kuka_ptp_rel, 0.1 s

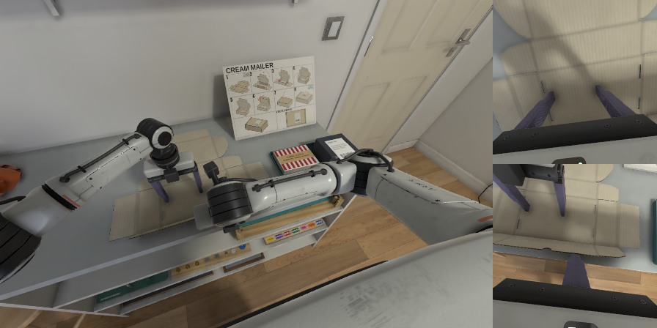R joints 57 22 -83 122 37 -100 90, 394 -37 52, 41 2 -91, 1 -100 -2, 0. L joints 65 14 -72 68 63 -91 51, 533 75 15, 1 0 -100, 1 -100 0, 104. Torso joints 375. Base. Head -18 48. Camera 142 -24 543, 64 -21 -74, -31 -95 0

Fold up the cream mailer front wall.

R: PTP_REL {A1 0.40, A2 1.73, A3 2.10, A4 -3.04, A5 3.92, A6 4.60, A7 -3.12}
L: PTP_REL {A1 -0.13, A2 -0.01, A3 -0.04, A4 -0.13, A5 -0.07, A6 0.19, A7 -0.09}
L: GRIP(104.3)
SET_torso({t1 1.6})
